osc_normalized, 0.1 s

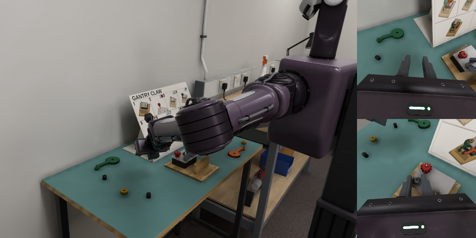R 438 141 64, 51 60 -62, 76 -65 0, 21. L 483 320 115, 71 -28 -64, -36 -93 0, 28. Base. Camera -265 914 604, 66 -67 -35, -69 -72 6

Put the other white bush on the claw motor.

[0.003, 0.001, 0.000, 0.005, 0.002, -0.009, 1.00, 0.000, 0.000, 0.000, 0.000, 0.000, 0.000, 0.49, 0.000, 0.000, 0.000]
